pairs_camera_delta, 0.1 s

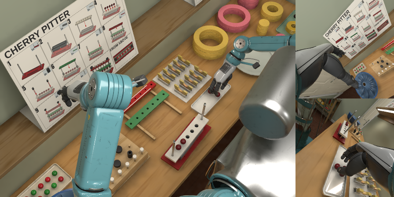R 305 -39 1658, -5 61 79, -78 47 -42, 29, tips 15 25 124, 24 69 125, 6 68 126. L -139 34 915, 0 58 82, 76 53 -38, 96, tips 15 12 123, 21 -106 124, 4 -106 125. Base. Camera 1383, 0 -58 -82

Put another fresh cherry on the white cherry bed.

R: position x=+1 y=+5 z=+7 rotation rx=+0.1 ry=+0.1 rz=+0.0 grip=+1 thumb thumb_x=+0 thumb_y=+0 thumb_z=+0 index index_x=+0 index_y=+0 index_z=+0 middle middle_x=+0 middle_y=+0 middle_z=+0 | base forward=+0 left=+0 turn_left=+0.0
